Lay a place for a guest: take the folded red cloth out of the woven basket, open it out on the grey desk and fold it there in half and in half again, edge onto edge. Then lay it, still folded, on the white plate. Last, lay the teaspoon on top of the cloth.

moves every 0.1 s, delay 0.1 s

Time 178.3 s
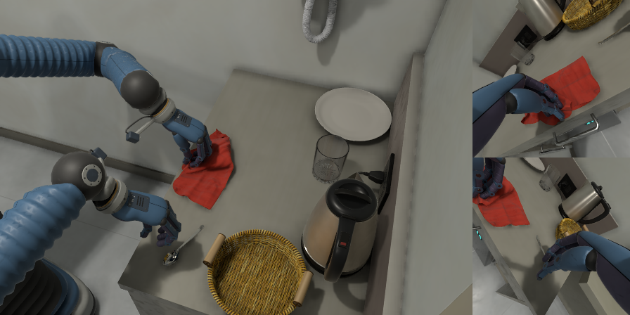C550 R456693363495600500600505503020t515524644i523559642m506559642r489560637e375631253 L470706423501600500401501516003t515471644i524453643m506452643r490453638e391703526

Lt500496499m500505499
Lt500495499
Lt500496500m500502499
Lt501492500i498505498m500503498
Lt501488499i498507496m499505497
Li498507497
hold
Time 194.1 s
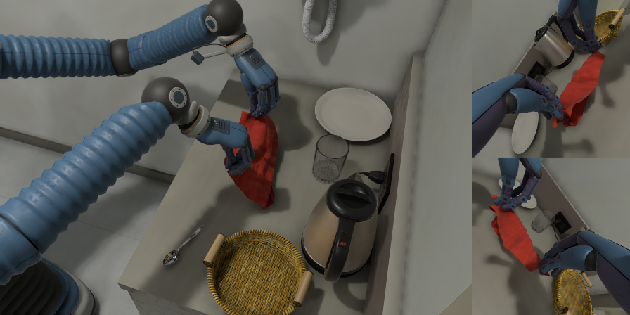C550 R496678398508600501600492502000t515535644i523545643m506546643r489542638e394626296 L510678440506600496426507567000t514469644i523457643m506456642r490459637e409694516

R476518508500500504500 L475518508502500503500
R476517508500500504500 L476517507503500503500
R477517508500500503500 L477516507503500503500
R477516507500500503500 L478516507502500503500
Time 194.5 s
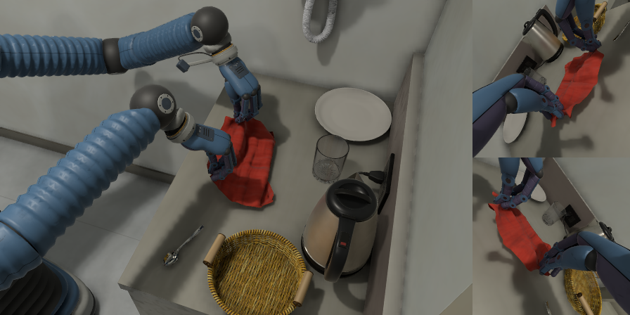C550 R486687401502600500600498502000t515535644i523545643m506546643r489542638e394630295 L500687443502600499426502567000t514469644i523457643m506456642r490459637e401697522

R478516507500500503500 L478516506502501502500
R478515508500500503500 L478515506502501502500
R477516508500500503500 L477516507502500503500
R480513506500500503500 L480513507502500502500
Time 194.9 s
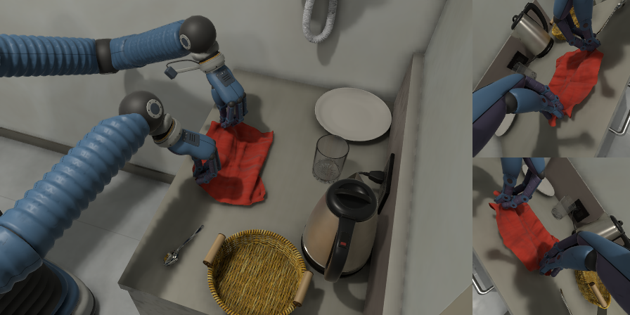C550 R476695405498600500600502502000t515535644i523545643m506546643r489542638e394633294 L491694446499600502426498568000t514469644i523457643m506456642r490459637e393701526

R485510505500500503500 L485509505502500502500
R491505503 L490505502i498507497
R495501501
hold
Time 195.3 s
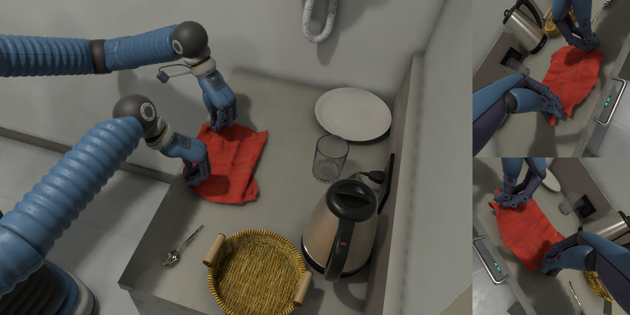C550 R471699406495600500600505502000t515535644i523545643m506546643r489542638e394635294 L485699448496600504426495568000t514469644i524457643m506456642r490459637e387703528

hold
hold
R498502500e501511505 L498502500
R497507500e500521504 L497507501
R496512500e500527504 L497512502
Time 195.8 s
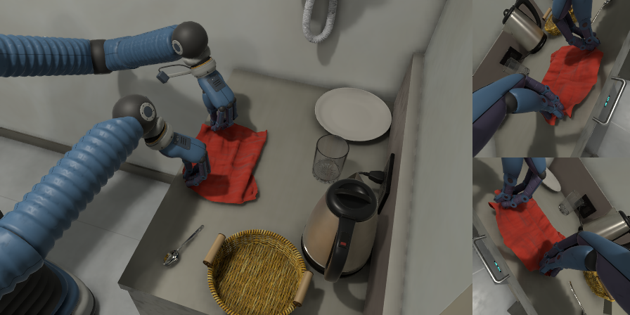C550 R471699406495600500600505502000t515535644i523545643m506546643r489542638e394636294 L485699448496600504426495568000t514469644i524457643m506456642r490459637e387703528

R496513500e500523504 L497513502
R497511500e500516504 L497510501
R498506500 L498505500
hold
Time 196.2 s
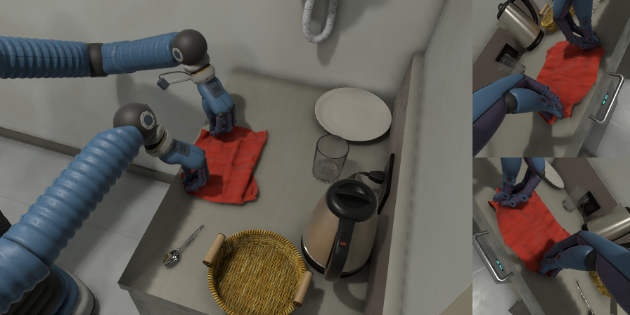C550 R470705407495600500600505502000t515535644i523545643m506546643r489542638e393645294 L484705449496600504426495568000t514469644i524457643m506456642r490459637e383706528

hold
R499499499
L499499500
Lr500499500
Rt500505500i499500498m500502499r500506500 Lt501495500i499500498m500498499r500494501
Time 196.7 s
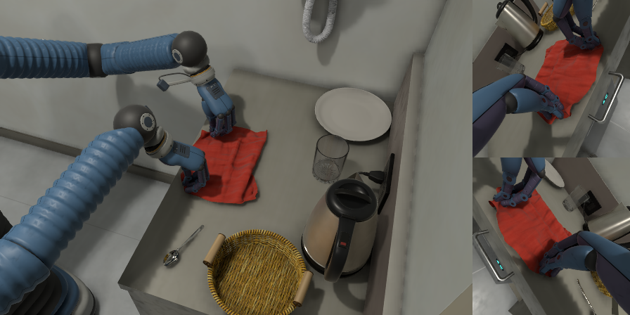C550 R470706407495600500600505502000t515535644i523545643m506546643r489542638e393645294 L484706449496600504426495568000t514469644i524457643m506456642r490459637e383707528

Rt500492501i500511500m500512500r500517501 Lt501506501i501487500m500487500r500483501
Rt500483501i500518500m500517500r500520500 Lt501513500i500480500m500484499r500480500
Rt500481500i500517500m500515500r500512499 Lt500515500i500481500m500485500r500488499
Rt500485499i500509500m500508500r500509499 Lt500512500i499490500m500490501r500491500
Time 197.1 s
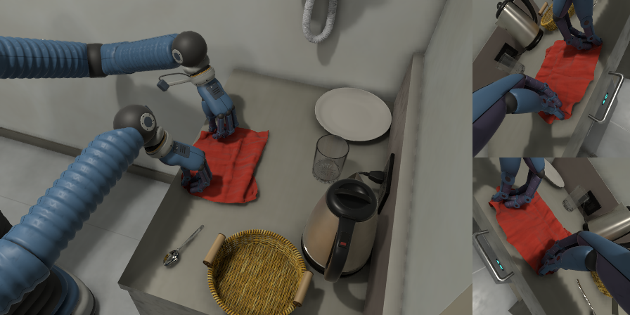C550 R470706406495600500600505502013t515528645i523556642m506557642r489558638e393645294 L484706449496600504426495568014t515474644i524445643m506445642r489442638e383707528

Rt500491499r500505500 Lt500506500i499494500
Lt500501500m500498500r500497500
Rt500499500i500502501m500501500 L499498499
Ri500501500r500499500 Lm500499500
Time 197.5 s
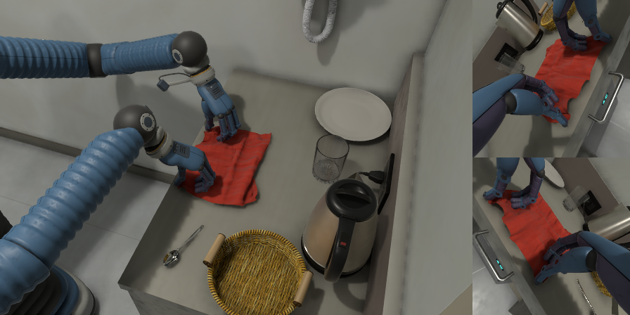C550 R470706406495600500600505502035t515514644i523564642m506565642r489566637e393645294 L484706449496600504426495568035t515484644i523434642m506435642r489434638e383707528

Rt500506501i500498500m500499500r500495500 Lt500499500
Rt500510501i500496499m500497499r500494500
Rt500511501i500495499m500497499
Rm500497499r500497500
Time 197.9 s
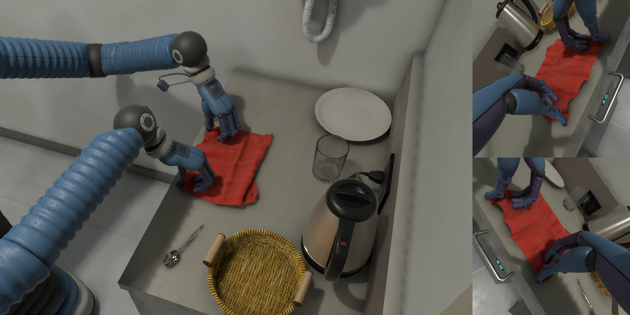C550 R470706406495600500600505502027t515520645i523561641m506563641r489561637e393645294 L484706449496600504426495568034t515483644i523433642m506434642r489434637e383707528

Rt501504500r500497500
Rt501501500i500500501m500498501r500496500 Li500500501
R499498500t500499500 L499497500
R499495500r500498500 L499494500
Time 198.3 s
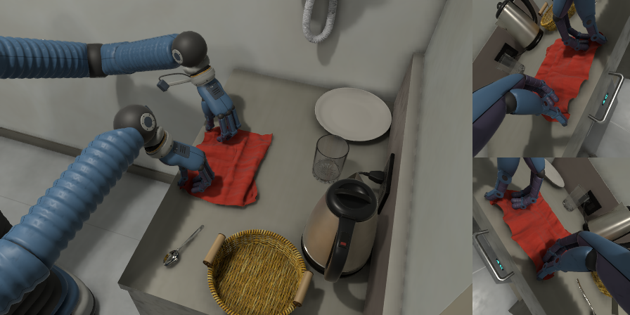C550 R470706406495600500600505502021t515523645i523559641m506560642r489557637e393645294 L484706449496600504426495568034t515483644i523434642m506434642r489434637e383707528

R499489500t500501500i500498500m500498500r500498500 L499490500i500501500
R501480499t500505500i500496499m500497499 L500482499
R506474497t501508500i500496499m500497499 L504476498500499500500t500498500i500503499m500502500r500501500
R499498499t500498500i500503501m500502501r500507500 L499498500500500500500t500495500i500505500m500505500r500505500
